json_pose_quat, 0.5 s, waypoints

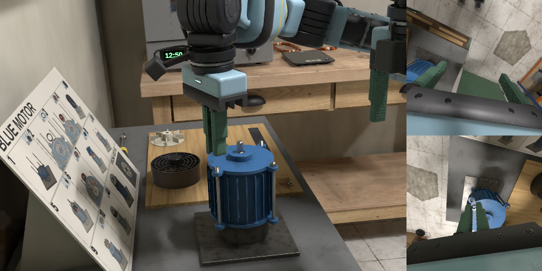R 632 -31 193, 0 0 -100, 22 -98 0, 9. L 430 145 251, 0 0 -100, 0 100 0, 110. Base. Camera 837 624 479, -25 -90 -36, -95 29 -6
{"right": {"position": [0.632, -0.031, 0.193], "rotation": [0.001, 0.994, 0.109, 0.000], "gripper": 0.009}, "left": {"position": [0.430, 0.145, 0.251], "rotation": [0.000, 0.000, -1.000, 0.000], "gripper": 0.110}, "base": [0.000, 0.000, 0.000]}

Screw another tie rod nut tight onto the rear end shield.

{"right": {"position": [0.634, -0.025, 0.179], "rotation": [0.001, 0.994, 0.112, 0.003], "gripper": 0.006}, "left": {"position": [0.430, 0.144, 0.250], "rotation": [0.000, 0.000, -1.000, 0.001]}}
